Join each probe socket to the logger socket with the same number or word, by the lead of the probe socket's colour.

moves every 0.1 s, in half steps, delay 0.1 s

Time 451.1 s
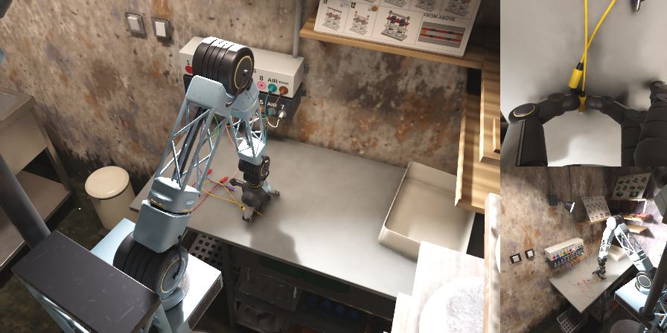C546 R503812486502600503551496586005t500483656i530616664m500511658r470616664e484632456

Rt500516491i500492505m500473482r500492505
Ri500492505r500494504
Ri500492505m500473481
Ri500492505r500492505
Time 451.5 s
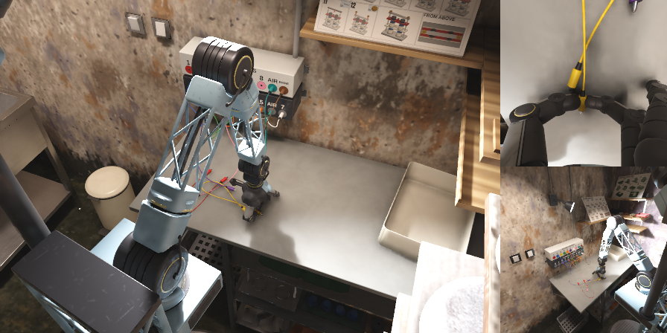C546 R503812486503600504551495586005t500483656i530612667m500511659r470612667e484632456

R502498495
R506488493
R515478490i500492505r500492505
R527470487i500492505r500494504
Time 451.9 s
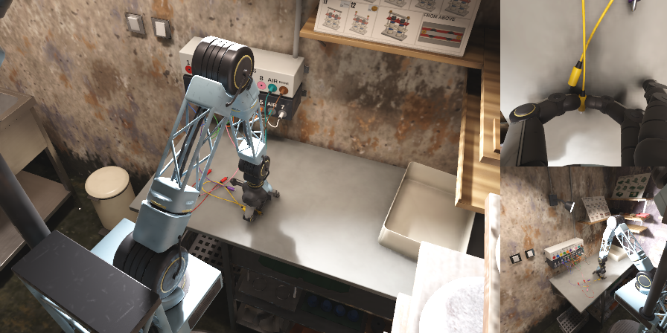C546 R503811486503600504550495586005t500483656i530607670m500511659r470607670e484631455

R558466477i500491504r500495502
R590466467499498503500
R613468458499494503500
R620468455500492500500i500498501r500496502
